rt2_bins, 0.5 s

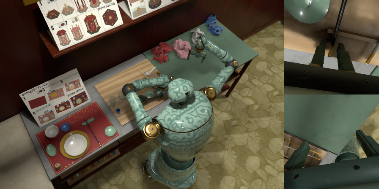R 413 -416 233, 2 0 -100, -76 -66 -1, 99. L 389 -79 37, -1 0 -100, -2 -100 0, 24. Base. Camera -305 665 1627, 42 -33 -84, -58 -81 3

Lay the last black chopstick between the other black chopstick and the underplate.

0 128 128 128 128 128 128 27 128 128 127 128 128 128 255 128 128 128
